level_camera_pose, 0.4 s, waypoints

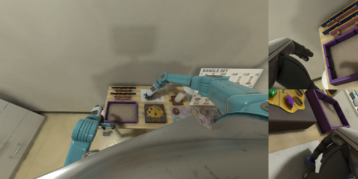R 128 671 392, -6 99 12, -87 0 -49, 2, tips 18 34 106, 19 57 108, 6 44 66. L -188 532 166, 0 100 0, 33 0 -94, 96, tips 15 12 123, 21 -106 124, 4 -106 125. Base. Camera 1482, 0 82 57, 100 0 0
R532668348494599512413500451002t500500500i500500500m500500500 L453633291500600500533500406096t500500500i500500500m500500500 B500500500

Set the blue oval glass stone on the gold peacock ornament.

R532653338492599512417500444000t500502498i500496498m500500498 L453633292
